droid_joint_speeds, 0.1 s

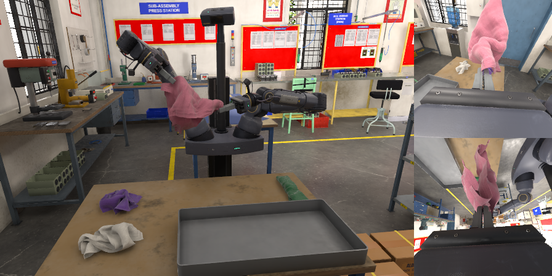R joints 21 18 13 54 24 112 90, 448 -267 544, -1 73 -69, -100 -1 1, 3. L joints 43 65 94 118 -67 24 -5, 424 -60 406, 23 -95 -22, -97 -24 0, 2. Torso joints 580. Base. Camera 1583 -213 665, -95 7 -32, 8 100 -3

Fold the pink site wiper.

[0.10, -0.02, -0.03, 0.21, 0.08, -0.12, -0.17, 1.00, -0.15, -0.28, 0.27, -0.41, 0.49, 0.87, -0.18, 1.00, -0.001, 0.000, 0.000, 0.00]
